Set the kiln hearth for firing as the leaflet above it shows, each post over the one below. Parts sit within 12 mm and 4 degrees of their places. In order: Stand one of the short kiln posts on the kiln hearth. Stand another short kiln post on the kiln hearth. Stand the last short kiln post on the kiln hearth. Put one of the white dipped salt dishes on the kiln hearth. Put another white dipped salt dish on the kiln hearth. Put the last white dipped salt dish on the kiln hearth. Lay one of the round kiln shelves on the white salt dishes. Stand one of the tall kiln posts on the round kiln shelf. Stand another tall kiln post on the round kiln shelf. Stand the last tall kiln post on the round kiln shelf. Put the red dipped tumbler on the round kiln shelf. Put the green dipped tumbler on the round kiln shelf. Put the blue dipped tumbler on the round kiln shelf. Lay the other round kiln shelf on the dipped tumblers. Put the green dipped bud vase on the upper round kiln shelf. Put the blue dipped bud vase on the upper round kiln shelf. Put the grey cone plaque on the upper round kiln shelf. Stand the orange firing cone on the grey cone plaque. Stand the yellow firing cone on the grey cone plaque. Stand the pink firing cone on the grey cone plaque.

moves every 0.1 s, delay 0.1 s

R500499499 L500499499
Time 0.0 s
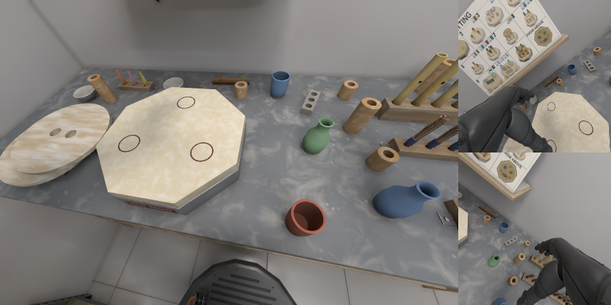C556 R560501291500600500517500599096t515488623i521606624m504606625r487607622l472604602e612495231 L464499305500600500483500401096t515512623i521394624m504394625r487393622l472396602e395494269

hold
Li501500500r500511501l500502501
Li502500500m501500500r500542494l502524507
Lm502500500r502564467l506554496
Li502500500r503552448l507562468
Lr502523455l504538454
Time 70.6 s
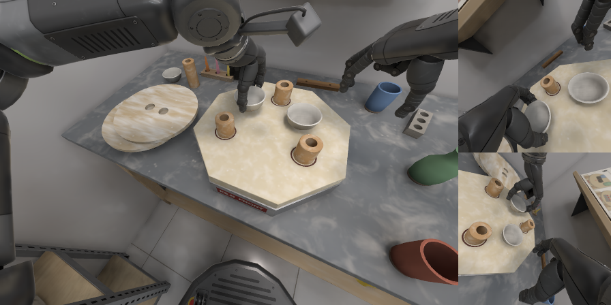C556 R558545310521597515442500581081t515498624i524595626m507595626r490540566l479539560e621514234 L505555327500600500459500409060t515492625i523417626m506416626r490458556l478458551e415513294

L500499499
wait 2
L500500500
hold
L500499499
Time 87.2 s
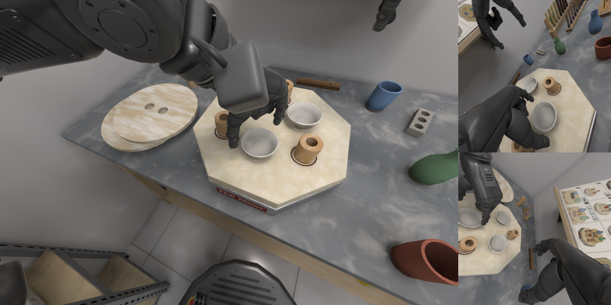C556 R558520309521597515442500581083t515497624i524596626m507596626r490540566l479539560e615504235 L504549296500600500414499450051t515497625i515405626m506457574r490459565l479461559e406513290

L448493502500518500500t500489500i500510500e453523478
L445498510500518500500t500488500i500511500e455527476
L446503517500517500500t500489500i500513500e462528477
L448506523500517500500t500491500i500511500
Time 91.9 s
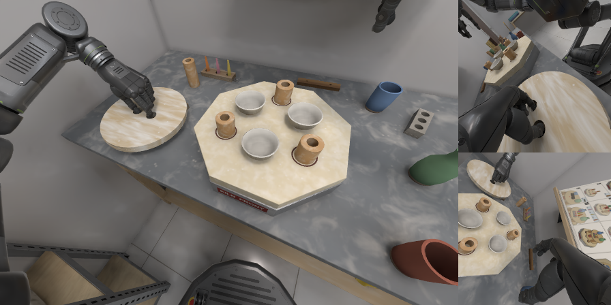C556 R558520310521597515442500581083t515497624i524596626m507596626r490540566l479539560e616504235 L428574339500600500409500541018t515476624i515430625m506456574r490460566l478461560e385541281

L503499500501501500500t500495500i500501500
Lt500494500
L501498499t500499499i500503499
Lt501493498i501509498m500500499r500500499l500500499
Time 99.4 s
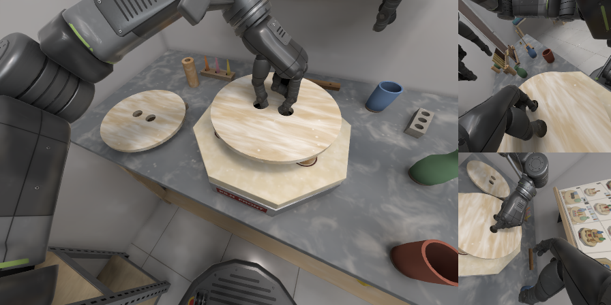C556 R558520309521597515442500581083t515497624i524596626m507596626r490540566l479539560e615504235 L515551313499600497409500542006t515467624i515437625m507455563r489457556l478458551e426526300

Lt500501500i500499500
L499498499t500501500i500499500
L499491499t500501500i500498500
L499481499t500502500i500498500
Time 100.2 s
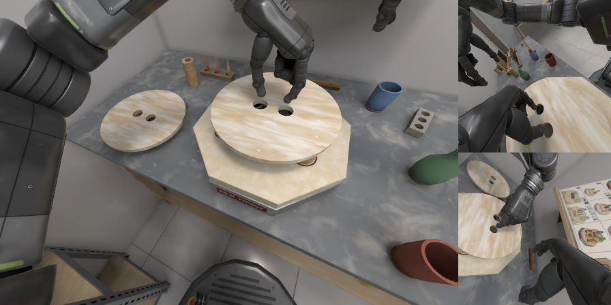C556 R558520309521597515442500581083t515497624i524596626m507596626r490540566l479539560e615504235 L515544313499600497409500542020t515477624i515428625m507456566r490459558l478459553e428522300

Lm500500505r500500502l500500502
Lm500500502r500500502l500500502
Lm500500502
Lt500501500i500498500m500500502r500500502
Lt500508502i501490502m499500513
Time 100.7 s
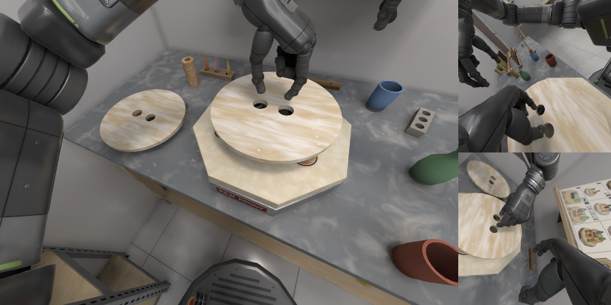C556 R558519309521597515442500581083t515497624i524596626m507596626r490540566l479539560e615504235 L515542313499600497409500542021t515478624i515428625m507456572r490460563l478460558e428520299

Lt500520502i504478502m498491533r500500501
Lt500528499i504472499m497460547r500500501l501500501
Lt501525497i506480498m500440539r500500502
Li506487497m502455519
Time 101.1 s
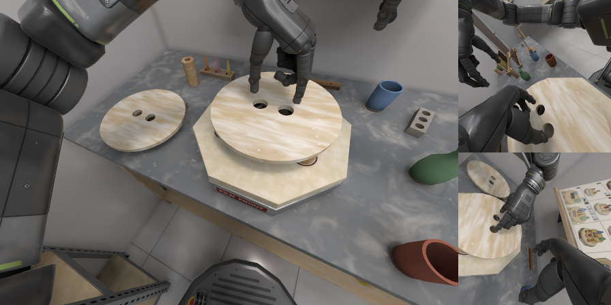C556 R558519309521597515442500581083t515497624i524596626m507596626r490540566l479539560e615504235 L515542313499600497409500542054t515496626i518407627m505447607r490460565l478460558e428521299

Lm502475502l500501501
Lm501489499
hold
hold
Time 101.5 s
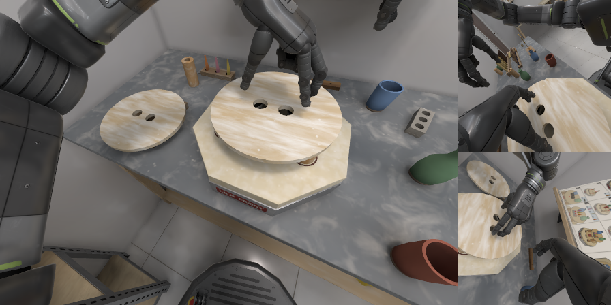C556 R558519309521597515442500581083t515497624i524596626m507596626r490540566l479539560e615504235 L515542313499600497409500542096t515512623i524396625m506398625r490460566l479461560e428521299

L497498502500497500500t500496501i500505500m500509500
L494498506500493500500t500490501i500511500m500512500
L487497514500488500500t500486501i500510500m500512500
L480495522500484500500t499487500i500506499m500512500
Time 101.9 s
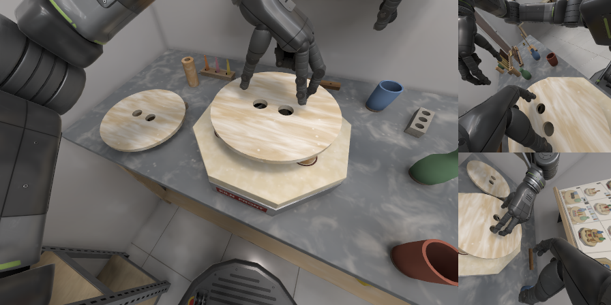C556 R558519309521597515442500581083t515497624i524596626m507596626r490540566l479539560e615504235 L514542313499600497408500539095t516510624i524400626m506399625r490460566l478461560e427520299

L473494530501482500500t499489500i500507499m500505500
L469495535501481500500t500495500i500504500m500505500e478496493
L467496537501481500500t500497500i500504500m500503500
L466496538501481500500t500498500i500501500m500502500
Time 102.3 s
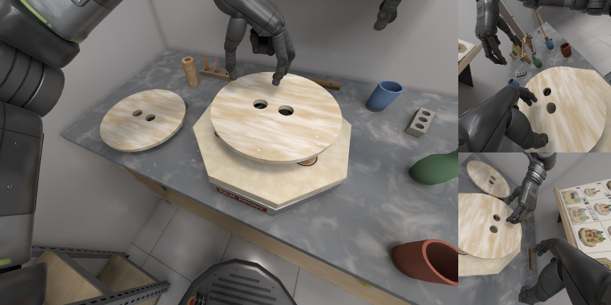C556 R558519309521597515442500581083t515497624i524596626m507596626r490540566l479539560e615504235 L505541325499600497401500515066t515493624i524412625m506411625r490460566l478461560e419520297

L465499540501481500500t500490500i500504500m500504500r500500498l500500498
L466501541501480500500t500499500i500500499m500501500r500500499l501500500
L466503541501480500500t500493500i500504500m500505500r500500499l501500499e490501497
L466504541501481500500t500505500i501500500m500499500r500500501l500500501e493498497
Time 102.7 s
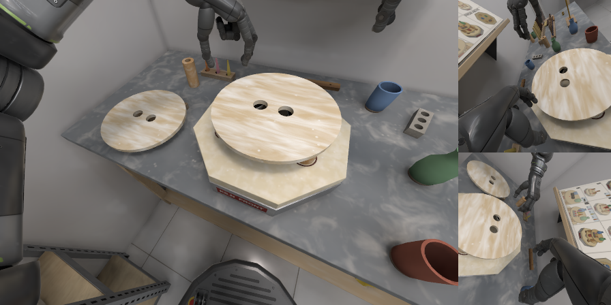C556 R558520310521597515442500581083t515497624i524596626m507596626r490540566l479539560e616504235 L491541342500600498401500488057t515487625i524415625m506415625r490460565l479461559e413520295

L465506542501481500500t500504500i500500501e496500499
L466508542501481501500i500499500
L467511542500481501500
L469511542501481500500
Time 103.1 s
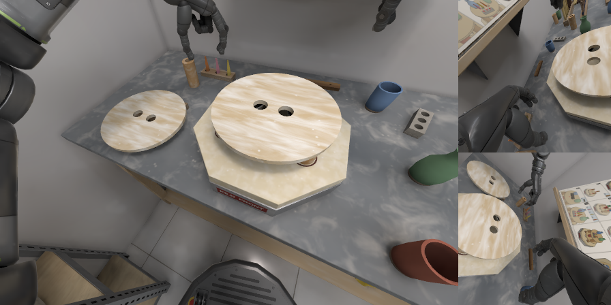C556 R558520309521597515442500581083t515497624i524596626m507596626r490540566l479539560e616504235 L477543359501600499408500462062t515491625i524415626m506415625r490460566l478461560e410520294

L470512541501481500500
L471512539501480501500
L474513535501481501500
L479512530501483501500
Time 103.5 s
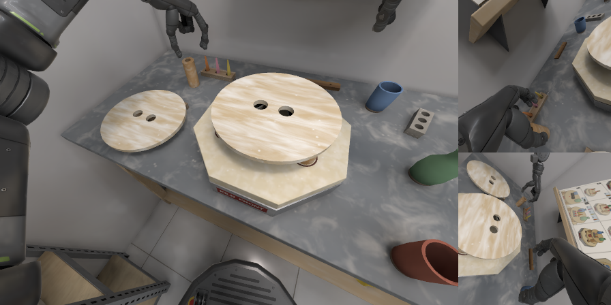C556 R558520309521597515442500581083t515497624i524596626m507596626r490540566l479539560e616504235 L466548373501600499419500442062t515492625i524415625m506414625r490460566l478461560e413522296

L486509520501486500500
L492506511501490500500
L496502504501494500500
hold
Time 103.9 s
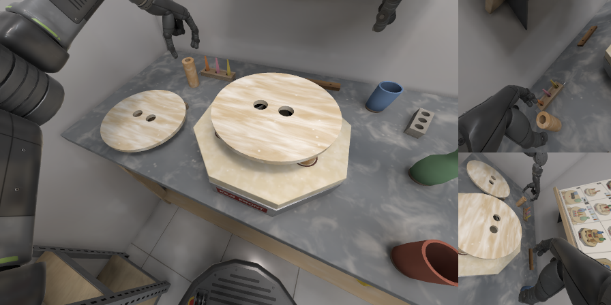C556 R558520309521597515442500581083t515497624i524596626m507596626r490540566l479539560e616504235 L458553385501600499435500424062t515492625i524415625m506414625r490460566l478461560e416524297

L500499499
hold
hold
hold
hold
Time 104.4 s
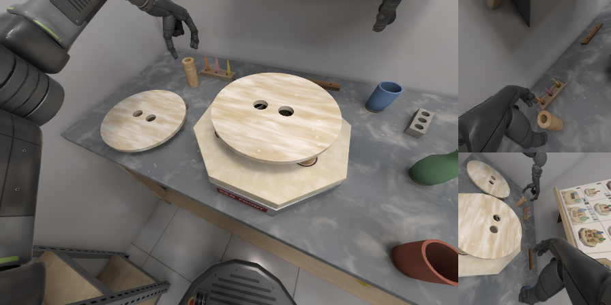C556 R558520309521597515442500581083t515497624i524596626m507596626r490540566l479539560e616504235 L458553385500600500437500423062t515492625i524415625m506414625r490460566l478461560e416524297

L501499498
hold
hold
hold
L500505498t500495500i500505500m500505500e500499500
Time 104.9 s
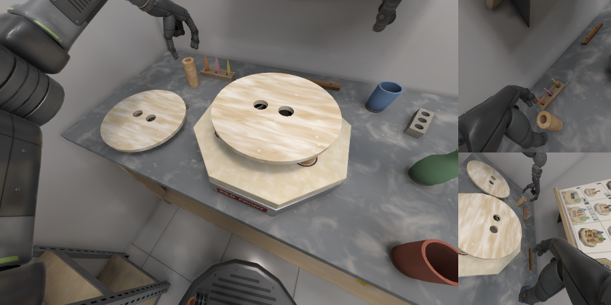C556 R558520309521597515442500581083t515497624i524596626m507596626r490540566l479539560e616504235 L458553385500600500437500423062t515492625i524415625m506414625r490460566l478461560e416524297

L500512497e495503498
L500517498501500501500i500505500m500505500
L499518498t500496500i500505500m500505500
L500518499t500496500i500505500m500505500
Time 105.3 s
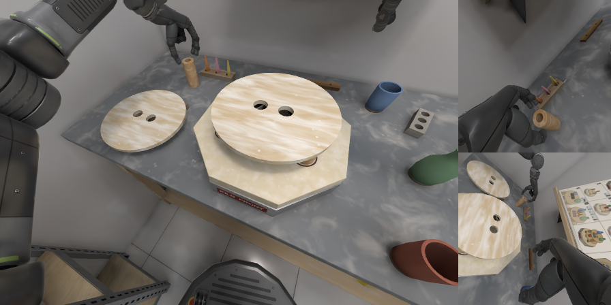C556 R558520309521597515442500581083t515497624i524596626m507596626r490540566l479539560e616504235 L458558385500600500437500423053t515487625i524420625m506419625r490460566l478461560e414525297

L500515499t500496500i500505500m500505500
L500509499t500496500i500505500m500505500
Lt500496500i500505500m500505500
Lt500496500i500505500m500505500
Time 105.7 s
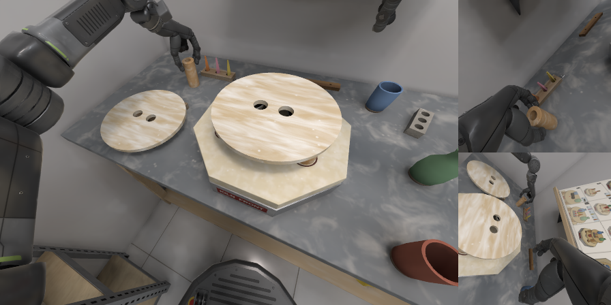C556 R558520309521597515442500581083t515497624i524596626m507596626r490540566l479539560e616504235 L458564385499600500436500423041t515483625i524426625m506426625r490460566l478461560e412528296

Lt500495500i500505500m500505500
Lt500495500i500505500m500505500
Lt500498500i500501500m501500500
Lt500495499i499502499m500502499r500500499l501500499
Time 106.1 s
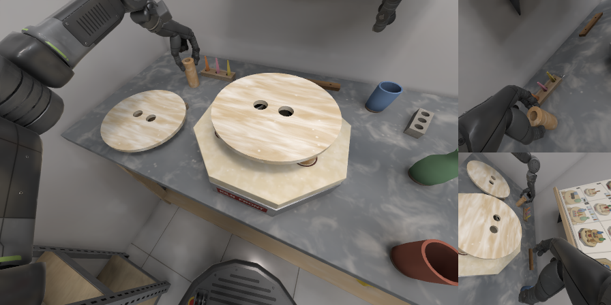C556 R558520309521597515442500581083t515497624i524596626m507596626r490540566l479539560e616504235 L458564385500600501436500423034t515479625i524431626m506430626r490460566l478461560e412528296

L500499498t501489497i499505498m500504498r500500497l501500497
Lt501485496i499508498m500507497
Lt501486497m500507498r500500497
L500493498m500507498r500500497l501499497
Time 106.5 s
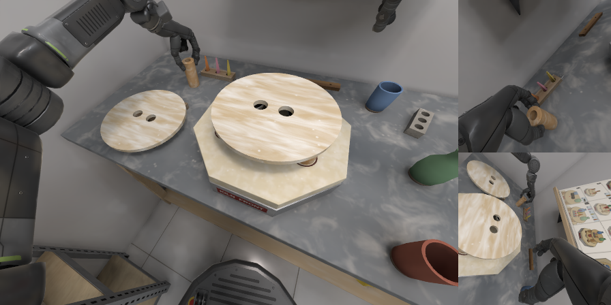C556 R558520309521597515442500581083t515497624i524596626m507596626r490540566l479539560e616504235 L458564385499600500437500423032t515477624i524431625m506430625r490460563l479461557e412528296

L500484495500501500500
L502473488500502500500r500500497
L504466476500503500500r500499497l500500498
L506465465500504500500
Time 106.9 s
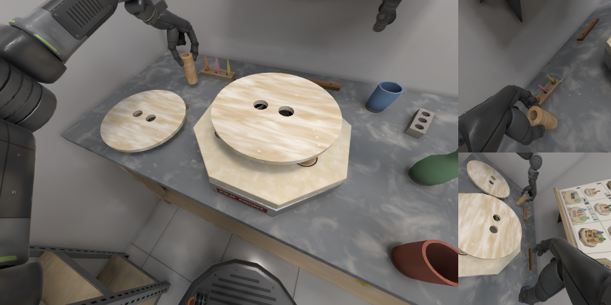C556 R558520309521597515442500581083t515497624i524596626m507596626r490540566l479539560e616504235 L458558382499600500435500424032t515477624i524431625m506431625r490460560l479460554e411526296

L508466457500504499500r500499497l500500498e477484486
L511468454500504499500e478486485
L513469453500504500500e483487487
L515471454499504500500r500499499l500499499e487488489
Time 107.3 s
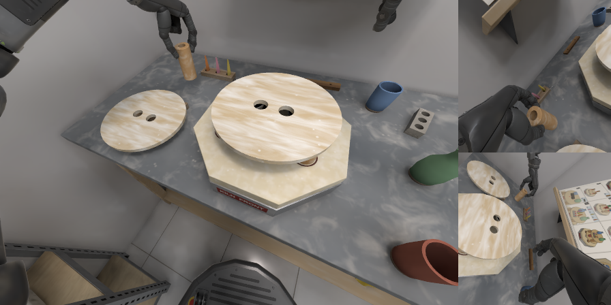C556 R558520309521597515442500581083t515497624i524596626m507596626r490540566l479539560e616504235 L462545366500600501431501428032t515478624i524431625m506431625r490459557l479460552e402520289

L517471453499504500500e491486489
L519473452499504500500e493485489
L520476453500504500500r499499499l500499499
L522477453500504500500
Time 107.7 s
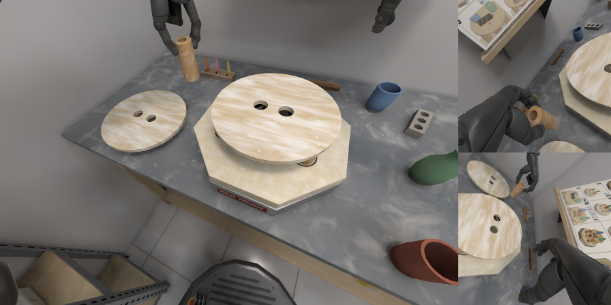C556 R558520309521597515442500581083t515497624i524596626m507596626r490540566l479539560e616504235 L469535347499600501427500431032t515478624i524431625m506431625r490458557l478459551e396515284

L523477453499504500500
L525480452499505500500
L526483453500505500500e505486496
L527488453500505500500e505486496
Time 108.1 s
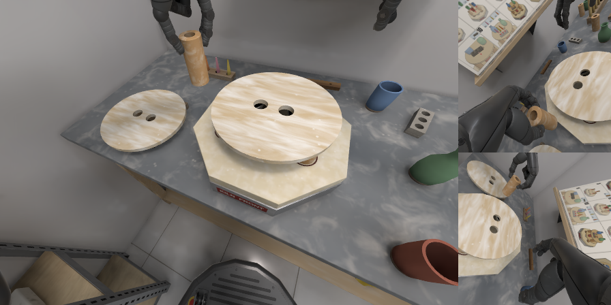C556 R558519309521597515442500581083t515497624i524596626m507596626r490540566l479539560e616504235 L479527329500600501423500436032t515478624i524431625m506431625r490458556l478458551e396510281

L526492455500504500500e506487497
L521500462499504499500e505493499
L515507472499504500500
L508509484
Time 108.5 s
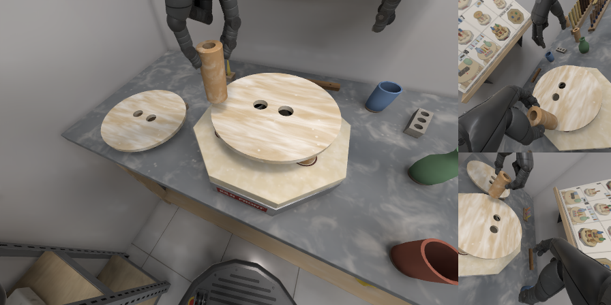C556 R558520310521597515442500581083t515497624i524596626m507596626r490540566l479539560e615504236 L489525313500600501420500441032t515478624i524431625m506431625r490458556l478458551e398504280

hold
hold
hold
hold
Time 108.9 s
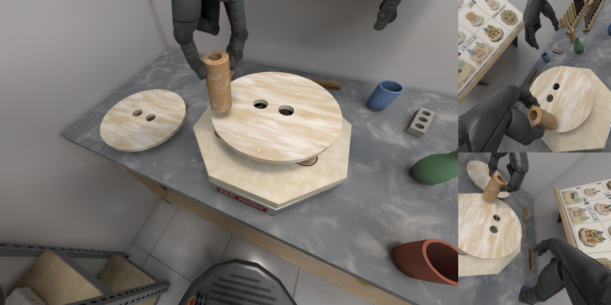C556 R558519309521597515442500581083t515497624i524596626m507596626r490540566l479539560e615504235 L490527310499600500419500442032t515478624i524431625m506431625r490458556l478458551e398504280

hold
L500499499
L500501499
L501505499
L501508500
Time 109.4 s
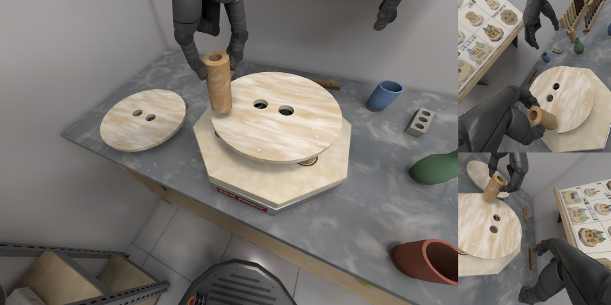C556 R558519309521597515442500581083t515497624i524596626m507596626r490540566l479539560e615504235 L490527310499600500419500442032t515478624i524431625m506431625r490458556l478458551e398505280

L501510500
L500508499
hold
Lt502486497r500499500
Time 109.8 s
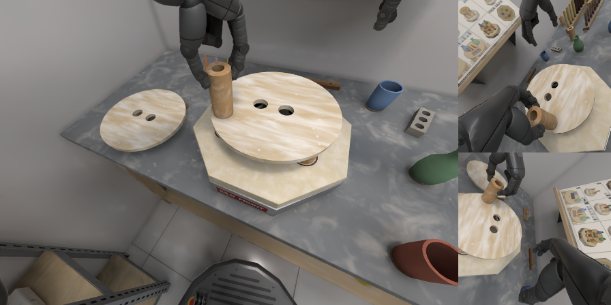C556 R558519309521597515442500581083t515497624i524596626m507596626r490540566l479539560e615504235 L491532310499600500419500442032t515478624i524431625m506431625r490458556l478458551e398506281

hold
hold
hold
hold
L500499500
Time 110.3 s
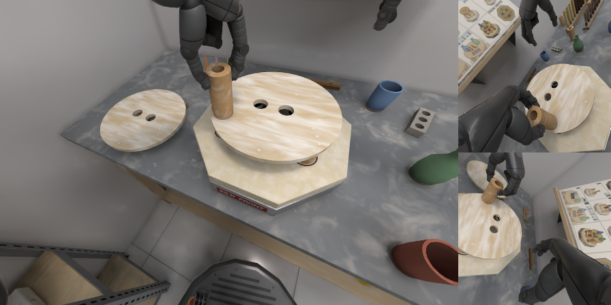C556 R558519309521597515442500581083t515497624i524596626m507596626r490540566l479539560e615504235 L491532310499600500419500442032t516478624i524431625m506431625r490457556l478458551e397506281

hold
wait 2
Lt501493499i500504499m500503499
Lt501500500i500501500m500501500
L499499499t500501500i500499500m500499500
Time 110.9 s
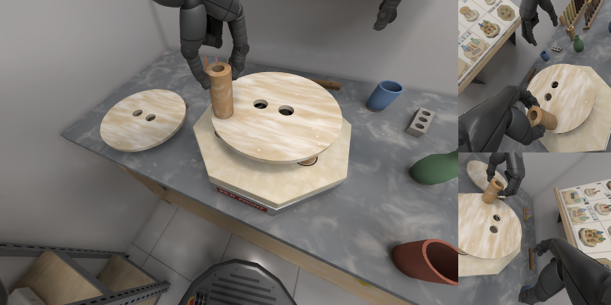C556 R558519309521597515442500581083t515497624i524596626m507596626r490540566l479539560e615504235 L491532310499600500419500442032t516478624i524431625m506431625r490457556l478458551e398506281

Lt500501500i500498500m500498500
Lt500502500i500497500m500497500
Lt500503500i500497500m500497500
Lt499508500i499491500m500491500r500502503l500501503
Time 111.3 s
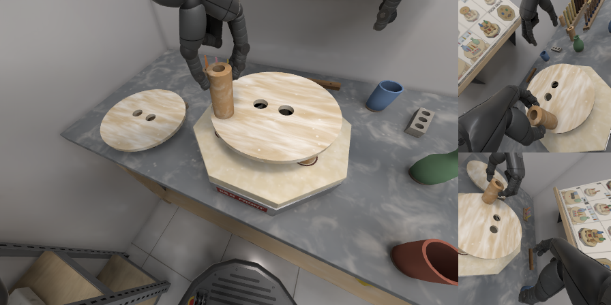C556 R558519309521597515442500581083t515497624i524596626m507596626r490540566l479539560e615504235 L491532310499600500419500442037t516480624i524428625m506428625r490457556l478458551e397506281

Lt499512500i500487500m500487500r500503504
Li500489500r500502506l501502506
L500499499l501501503
hold
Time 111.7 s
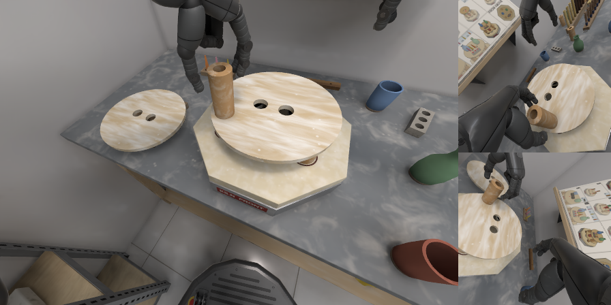C556 R558519309521597515442500581083t515497624i524596626m507596626r490540566l479539560e615504235 L491532310499600500419500442061t515491624i524415625m506416625r490460561l478460555e397507281

Lm500499500r500500502l500500502
Lr500500502
Lr500500502
L499495499r500500502l500500502
L499487499r500500502
L499478500
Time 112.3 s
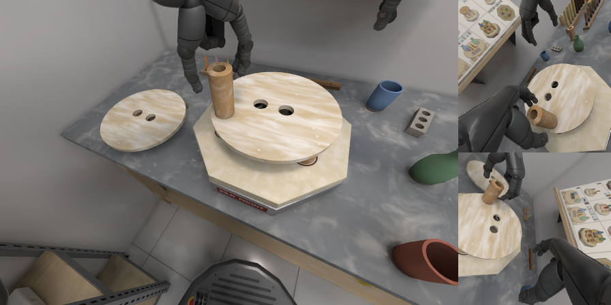C556 R558519309521597515442500581083t515497624i524596626m507596626r490540566l479539560e615504235 L491531310499600500419500442063t515493624i524415625m506414625r490460565l478460558e398506281

L500472501501500499500
L496476510501498499500
L491487526501496499500e502499501
L488502538502494498500e499505503
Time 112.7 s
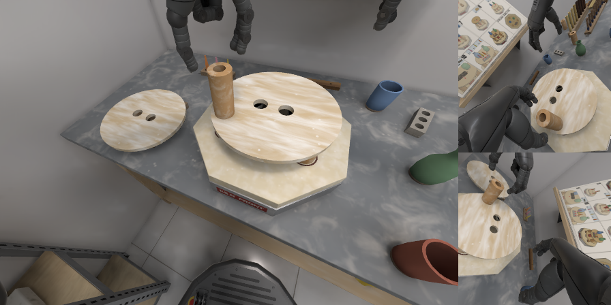C556 R558519309521597515442500581083t515497624i524596626m507596626r490540566l479539560e615504235 L491523311500600501419501442063t515493624i524415625m506414625r490460566l478460559e399504281

L488515542502493498500e497511505
L490522539502493498500e498514507
L494524536502494498500e499514507
L497520530503494498500
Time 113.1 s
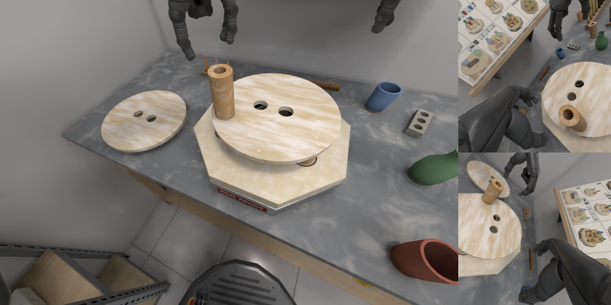C556 R558520310521597515442500581083t515497624i524596626m507596626r490540566l479539560e616504236 L486526326502600503424503435063t515493624i524415625m506414625r490460566l478460559e399508283

L499516522503494499500
L500509513502495499500
hold
hold
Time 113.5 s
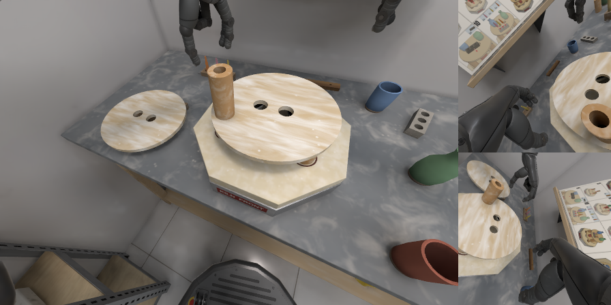C556 R558520310521597515442500581083t515497624i524596626m507596626r490540566l479539560e616504235 L485534338504600506430507429063t515493624i524415625m506414625r490460566l478460559e399511284

hold
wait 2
B500497499
B498489494
B496477487
